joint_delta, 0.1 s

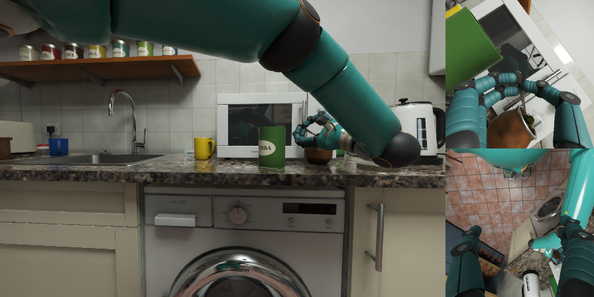R joints 169 41 -78 72 143 -115 -7, 304 16 390, 0 0 -100, 0 100 0, 126, tips 0 -75 146, 12 74 147, -12 74 147. L joints 127 25 -141 59 -127 108 95, 695 307 127, 33 91 26, 45 -40 80, 3, tips 0 10 129, 12 -13 130, -12 -7 131. Torso joints 397. Camera 157 69 82, 65 76 -5, 76 -65 0

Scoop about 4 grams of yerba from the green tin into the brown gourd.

L500500500500500500500497t500497498i500500500m500502498
